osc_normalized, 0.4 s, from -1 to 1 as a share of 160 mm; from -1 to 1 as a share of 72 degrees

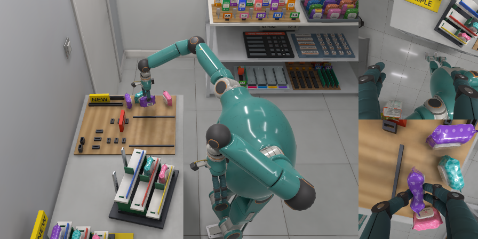R 362 -588 99, 1 0 -100, 5 -100 0, 16, tips 0 -16 145, 12 16 147, -12 17 147. L 279 323 522, 0 0 -100, 0 -100 0, 126, tips 0 75 145, 12 -74 147, -12 -74 147. Base. Camera 544 954 1543, -16 -67 -73, -97 25 -1

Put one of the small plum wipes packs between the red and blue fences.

[0.108, 0.497, 0.246, -0.008, 0.000, 0.423, 0.99, 0.000, 0.000, 0.000, 0.000, 0.000, 0.000, 0.000, 0.000, 0.000, 0.000, 0.000, 0.000, 0.000, 0.000, 0.000, -1.00, 0.000, 0.000, 0.000, 0.000, 0.000, 0.000, 0.000, 0.000, 0.000, 0.000, 0.000, 0.000]
